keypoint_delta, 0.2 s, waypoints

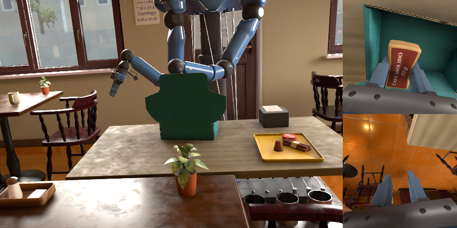R -350 313 1688, -45 88 -13, 28 0 -96, 34. L 4 383 1408, -2 100 -9, 97 0 -25, 43. Base. Camera 484, -2 26 97, 100 7 0

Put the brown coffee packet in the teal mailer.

R501500500499500500499500500 L498578498496500501504500499
